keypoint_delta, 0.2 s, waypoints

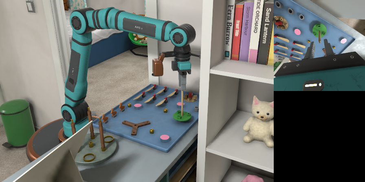R 170 533 1191, 0 100 0, 9 0 -100, 31. Camera 1494, -2 42 91, 100 6 0

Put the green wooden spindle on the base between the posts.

R501529500499501499499501499
